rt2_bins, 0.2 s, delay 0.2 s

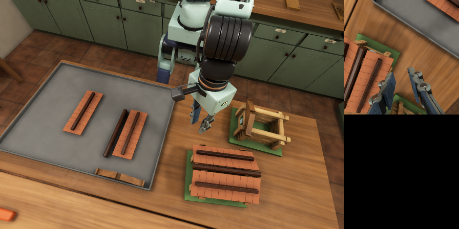R 583 113 209, 5 6 -100, -67 -74 -8, 29. Base. Camera 840 53 671, -49 -5 -87, -23 97 8

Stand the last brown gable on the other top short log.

0 154 94 128 130 125 91 201 128 128 128
